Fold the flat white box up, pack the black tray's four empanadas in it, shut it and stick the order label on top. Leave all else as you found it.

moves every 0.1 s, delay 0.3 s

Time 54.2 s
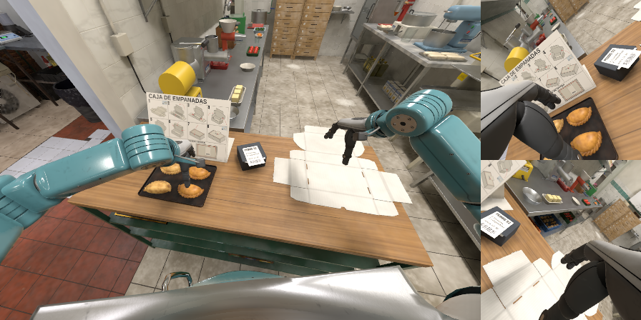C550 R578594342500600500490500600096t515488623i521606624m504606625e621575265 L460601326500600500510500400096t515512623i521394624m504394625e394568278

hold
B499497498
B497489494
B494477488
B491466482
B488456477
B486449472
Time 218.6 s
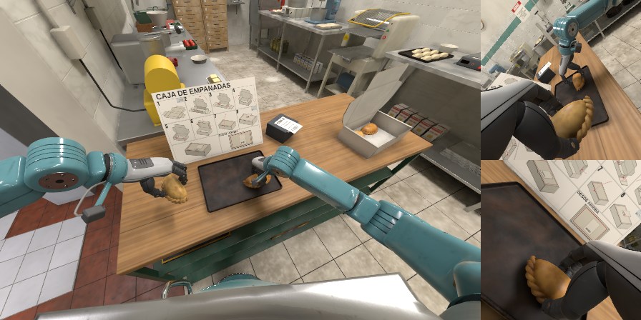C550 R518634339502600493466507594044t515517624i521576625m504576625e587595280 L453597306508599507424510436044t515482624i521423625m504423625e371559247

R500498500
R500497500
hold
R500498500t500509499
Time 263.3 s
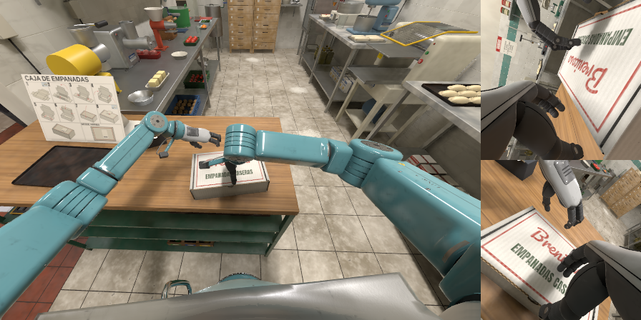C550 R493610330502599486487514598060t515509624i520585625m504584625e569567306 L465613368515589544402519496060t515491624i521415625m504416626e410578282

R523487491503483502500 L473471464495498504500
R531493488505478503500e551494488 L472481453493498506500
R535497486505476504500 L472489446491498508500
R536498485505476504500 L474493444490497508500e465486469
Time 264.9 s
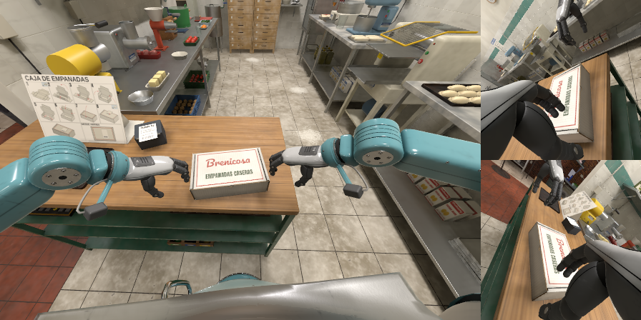C550 R533597315490599506414489549060t515509624i521584625m504584625e625553273 L453597307508599508424511436060t515491624i521415625m504416626e375570247

Lt500503501i499496501m500507498
Lt500510501i497488501m501526485
Lt500517499i495484499m501537467
Lt500517498i495485498m502530458
Lt500512498i497490498m501516464
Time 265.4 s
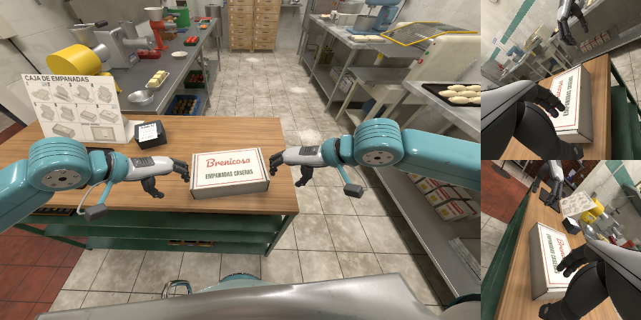C550 R533597315491599505414489549060t515509624i521584625m504584625e625553273 L453597307508599507424511436062t515493625i521413626m504420624e375570247

hold
Lm501501492
Lm500500497
L499500501t500498501i499508502
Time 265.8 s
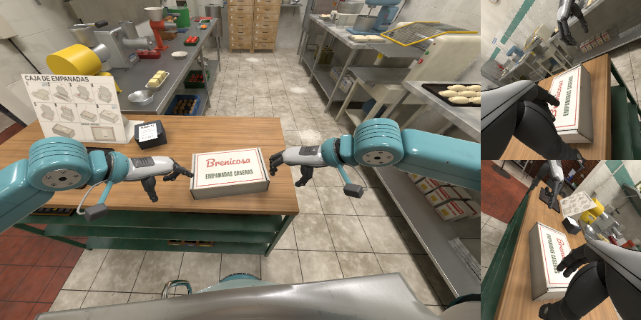C550 R533597315491599505414489549060t515509624i521584625m504584625e625553273 L453597308508599507424511436071t515511623i516395624m506456579e375570247

L491501507503496499500t500492501i499513501
L481502515507492497500t500489501i500516501
L469505524512487494500t500487501i500512500
L460506532517483492500i500511500
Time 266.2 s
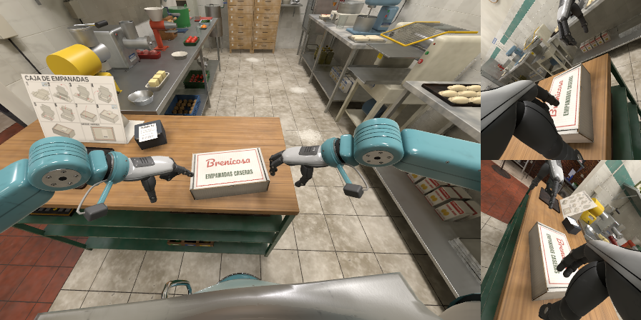C550 R533597315491599505414489549060t515509624i521584625m504584625e625553273 L452597309508599509426512434066t515510624i515402625m506456574e375570246

L456507536519481492500i500513500
L456506538520480492500t500497498i500512500
L456507539520480492500t500493499i500512500
L456507539520480491500t500490500i500505500
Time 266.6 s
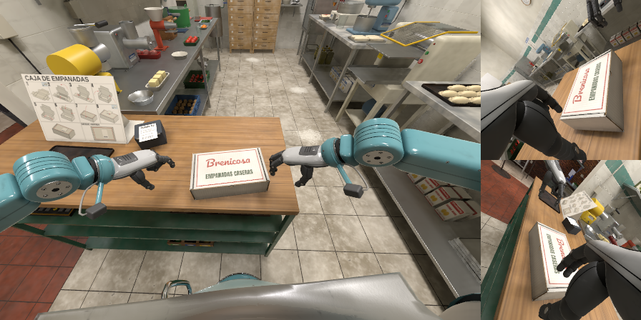C550 R533597315491599505414489549060t515509624i521584625m504584625e625553273 L437600322513594533444534425045t516497625i515418625m506456574e370566233

L455508539520480491500t500489500i500505500
L454508538519479492500t500489500
L455509538519479492500t500490500
L459509537518480492500t500498499i500505499
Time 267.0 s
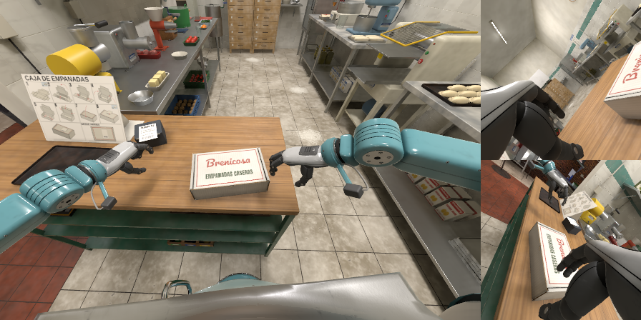C550 R533597315491599505414489549060t515509624i521584625m504584625e625553273 L418602340511578561472562426031t516488625i515428625m506456574e376579226

L468508530515484494500t500490498i501513497m500500498
L477505522511488496500t499497500i499500500m500500501
L488502512506493497500t500494500i500503500m501500500
Lt499501501i499493502m500500501
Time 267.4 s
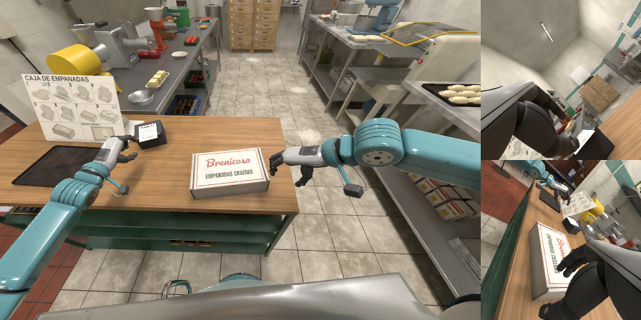C550 R533597315491599505414489550060t515509624i521584625m504584625e625553273 L400604354500560580497580440019t516479624i516434625m506456574e395599230

Lt500501500
Li500496500
L500502502t500501500
L500509507
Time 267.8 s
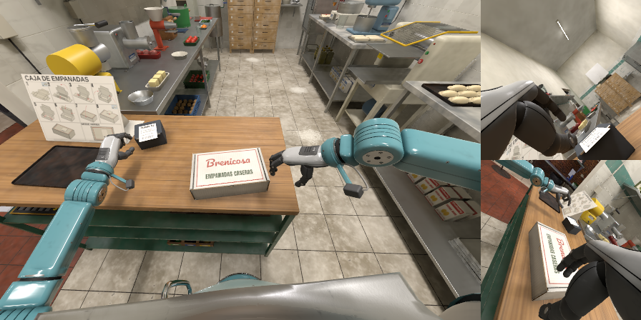C550 R533597315491599505414489549060t515509624i521584625m504584625e625553273 L397605358496556583503583444017t515476624i515432626m506457574e400603233

L500517514
L500523520
L500526523
L499525523
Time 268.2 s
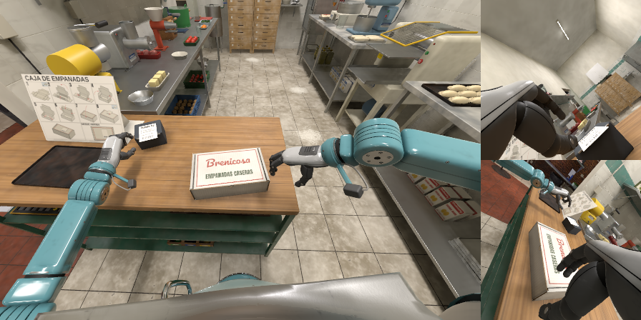C550 R533597315491599505414489549060t515509624i521584625m504584625e625553273 L397608361496556583503583444019t515477624i516430625m506457574e401603236

L499522522
L499515521
L499508520
L499503519
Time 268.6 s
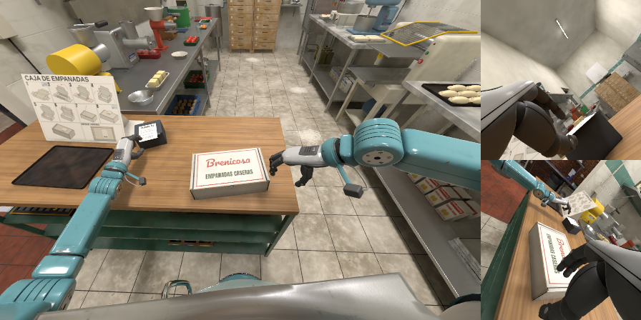C550 R533597315491599505414489549060t515509624i521584625m504584625e625553273 L396619370496556583503583444019t515477624i516430625m506457574e405602247

L499501517
L500500516
L500500515
L500500510
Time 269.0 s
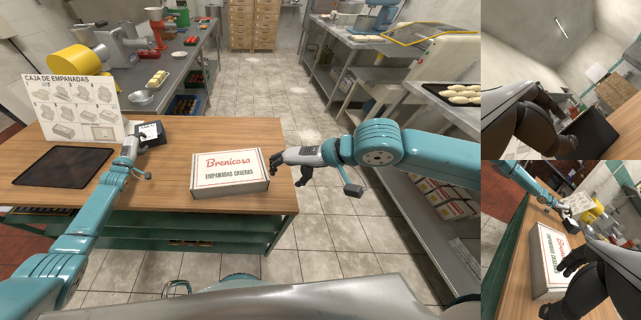C550 R533597315491599505414489549060t515509624i521584625m504584625e625553273 L396621378496556583503583444019t515477624i516430625m506457574e406599256

hold
hold
hold
Lt500495500i499503500
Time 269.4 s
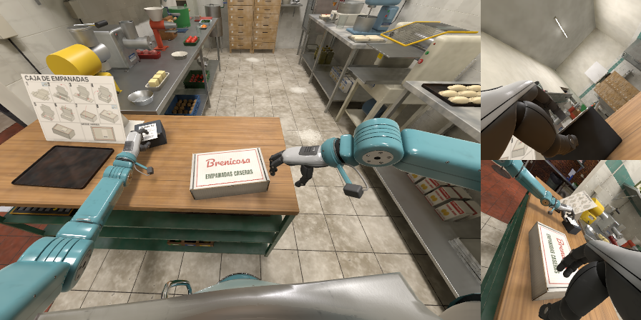C550 R533597315491599505414489549060t515509624i521584625m504584625e625553273 L396621383496556583503583444019t515477624i516430625m506457574e407597261

hold
Lt500495500i500504500
Lt500496500i500504500
Lt500496500i500504500
Lt500496500i500504500
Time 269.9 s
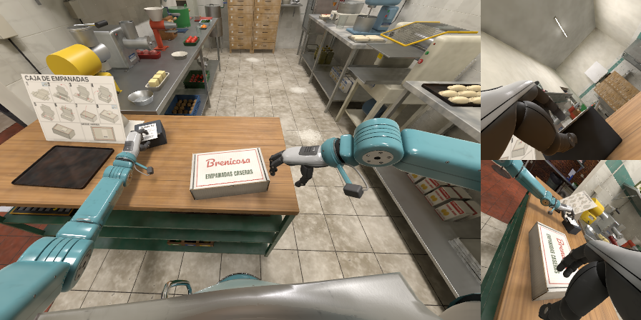C550 R533597315491599505414489549060t515509624i521584625m504584625e625553273 L396621383496556583503583444013t515473624i515433625m506457574e407597261

Lt500496500i500504500
Lt500496500i501504500
Lt500496500i501504500
Lt500496500i501504500
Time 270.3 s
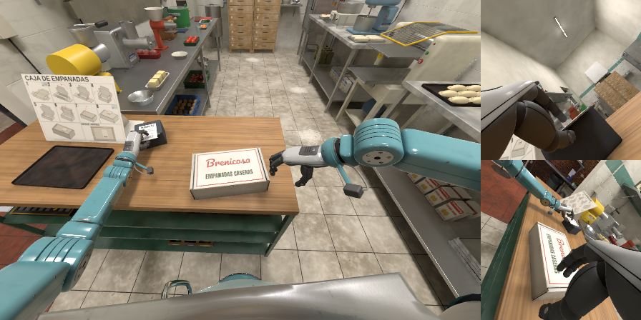C550 R533597315491599505414489549060t515509624i521584625m504584625e625553273 L396621383496556583503583444006t515468624i515437625m506457574e407597261

Lt500496500i500504500
Lt500496500i500504500
Lt500496500i500504500
Lt500496500
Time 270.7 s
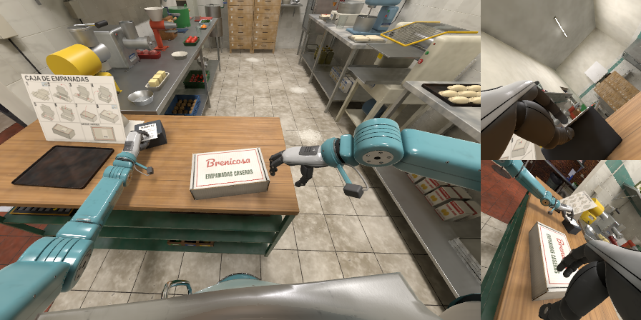C550 R533597315491599505414489549060t515509624i521584625m504584625e625553273 L396621383496556583503583444000t515463624i516442625m506457574e407597261

Lt500495500i500499500
Lt500497499i501504499
Lt500493497i501510497m500500498
Lt501490495i502515494m500500497
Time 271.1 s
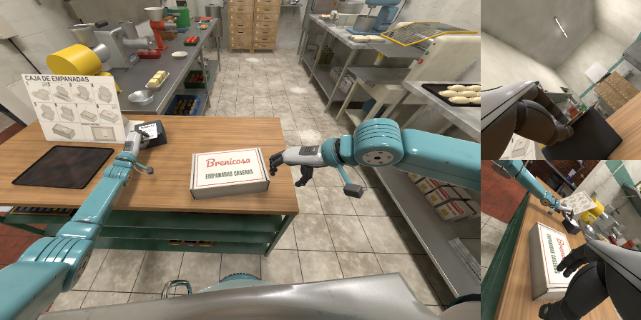C550 R533597315491599505414489549060t515509624i521584625m504584625e625553273 L396621382496556583503583444000t515461625i516443626m506457574e407597261

Lt501489495i502515494m500500497
Lm500500497
L500502500t501490497m500500497
Li502513495m500500497
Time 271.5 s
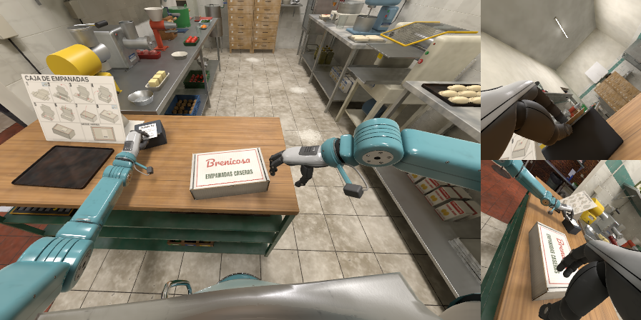C550 R533597315491599505414489549060t515509624i521584625m504584625e625553273 L396620383496555583503583445000t515458623i516445625m506456571e407597261

Lm500500497
Lm500500497
Lm500500497
hold
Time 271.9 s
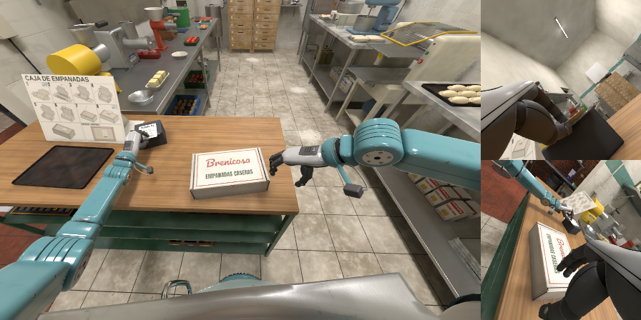C550 R533597315491599505414489549060t515509624i521584625m504584625e625553273 L396620383496555583503583445000t515458623i516445625m506456568e407597262

Lm500500497
hold
L500500500
L500495500m500499499
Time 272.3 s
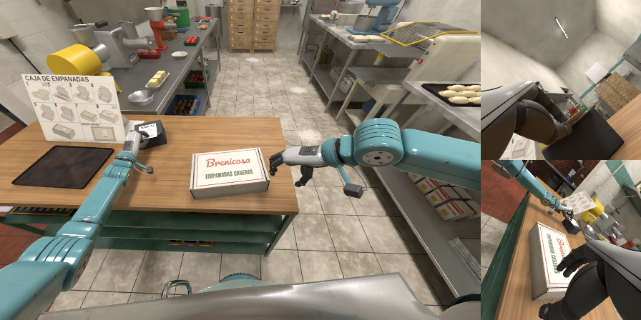C550 R533597315491599505414489549060t515509624i521584625m504584625e625553273 L396620383496555583503583445000t515458623i516445625m506456565e407597261

L499489501
L499484502
L499481503
L498480505
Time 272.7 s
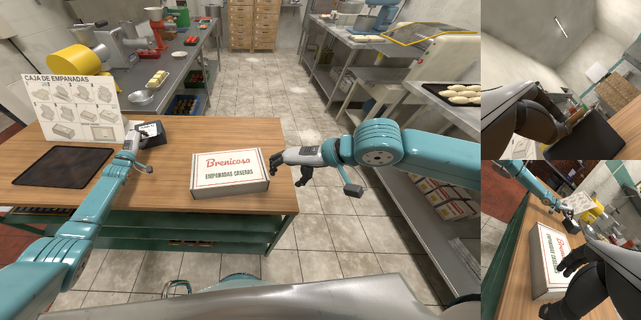C550 R533597315491599505414489549060t515509624i521584625m504584625e625553273 L395618383496556583503583444000t516457623i516446625m506455563e407596261

L498478506
L499475505
L499473502
L499472499
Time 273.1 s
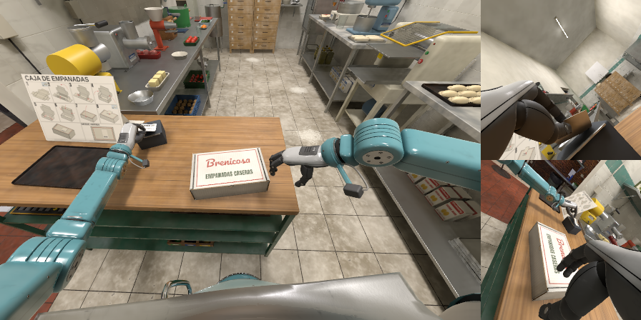C550 R533597315491599505414489549060t515509624i521584625m504584625e625553273 L395610385496556583503583444000t515457623i516447625m506455563e404594261

L500475488
L501481471
L503486458
L504487453
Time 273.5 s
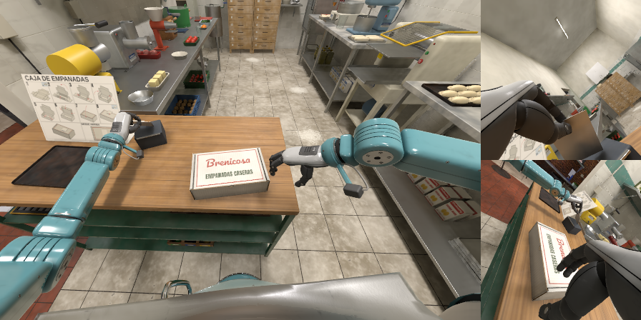C550 R533597315491599505414489549060t515509624i521584625m504584625e625553273 L395598383496556583503583444000t515457623i516447625m506455563e400593259

L506487454
L510488456
L519489459500504500500
L531491461500512500500
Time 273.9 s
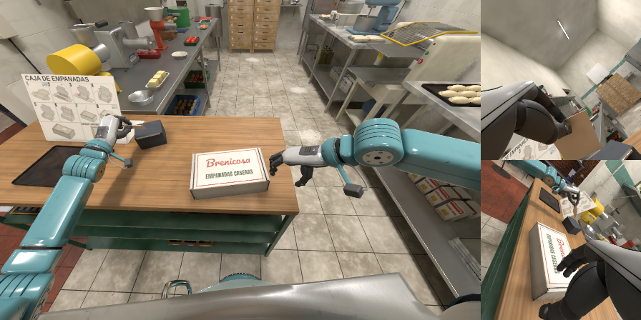C550 R533597315491599505414489549060t515509624i521584625m504584625e625553273 L397592365496556583503583444000t515457623i516447625m506455563e396598241

L541493464501517500500
L548494467501519500500
L552494469500519500500
L553494469499519500500
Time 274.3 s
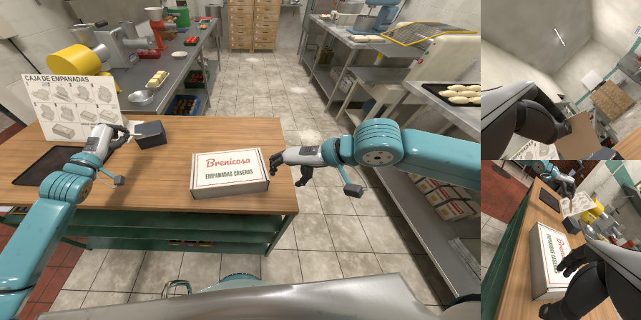C550 R533597315491599505414489549060t515509624i521584625m504584625e625553273 L409588348507556583495583444000t515457623i516447625m506455563e391596226

L553495469500520499500
L553495469500520499500
L552495470500519500500
L551494471500519500500
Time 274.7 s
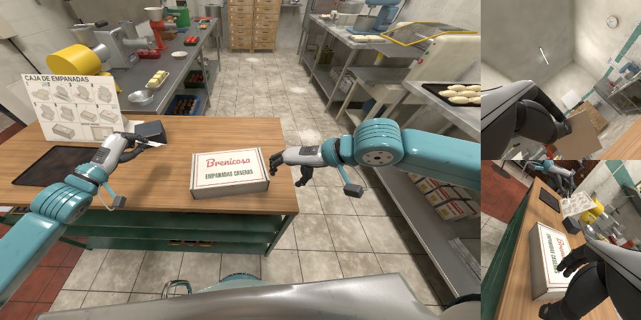C550 R533597315491599505414489549060t515509624i521584625m504584625e625553273 L432586335529556578480583448000t515457623i516447625m506455563e384589220

L544495474500517500500
L533496480500513500500
L520498488500508500500
L509499496
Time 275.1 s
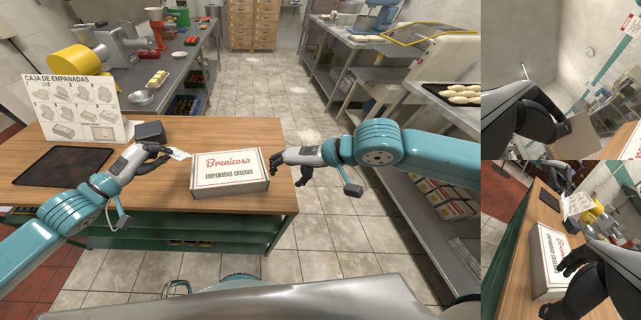C550 R533597315491599505414489549060t515509624i521584625m504584625e625553273 L454583322548556568467583455000t515457623i516447625m506455563e379584222

hold
L500500500
hold
B499499503
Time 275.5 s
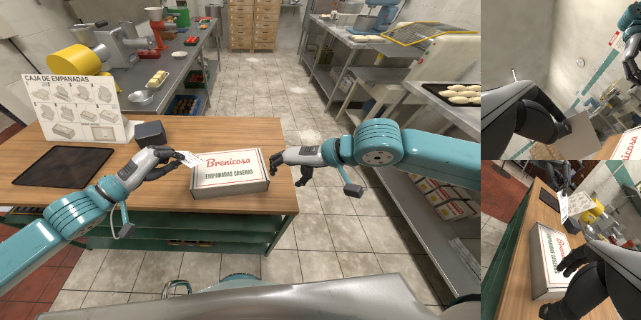C550 R533597315491599505414489549060t515509624i521584625m504584625e625553273 L459583319553556564464583457000t515457623i516447625m506455563e378583224

B498494512
B496487524
L501500500 B494481537
B492475549
